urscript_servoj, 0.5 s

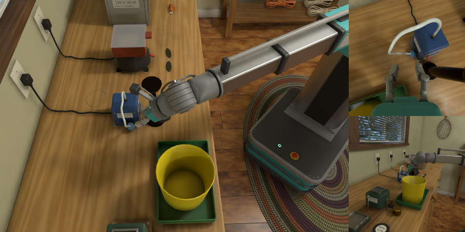R joints 18 182 183 -31 -62 52, 911 -377 123, 30 -58 -76, -89 -46 0, 35. Torso joints 647. Camera 1188 29 839, -41 -39 -83, -69 73 0
servoj([0.3181, 0.182, 0.183, -0.5364, -1.0906, 0.9133])
rq_move(126)
set_torso([0.647])

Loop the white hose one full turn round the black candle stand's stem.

servoj([0.3211, 0.189, 0.190, -0.5313, -1.1167, 0.9375])
